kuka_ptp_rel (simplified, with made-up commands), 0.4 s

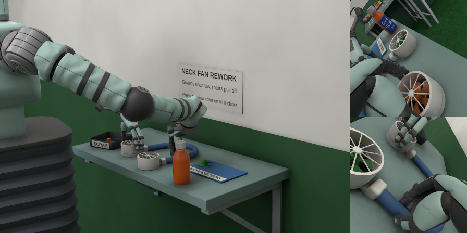R joints 49 36 -58 67 116 -68 -48, 491 -127 20, 0 0 -100, 3 100 0, 15, tips 13 25 104, 20 52 105, 6 52 105. L joints 59 42 -82 98 86 -42 -3, 394 35 38, 0 2 -100, -18 98 2, 81, tips 12 10 103, 20 -89 104, 5 -90 105. Torso joints 430. Base. Camera -268 -1663 585, 43 87 -24, 89 -45 -4

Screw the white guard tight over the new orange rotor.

R: PTP_REL {A1 0.01, A2 -0.10, A3 0.01, A4 -0.21, A5 0.05, A6 -0.04, A7 -0.12}
R: GRIP(0.0)
L: PTP_REL {A1 -10.98, A2 -2.15, A3 9.48, A4 8.74, A5 -30.78, A6 -17.94, A7 49.56}
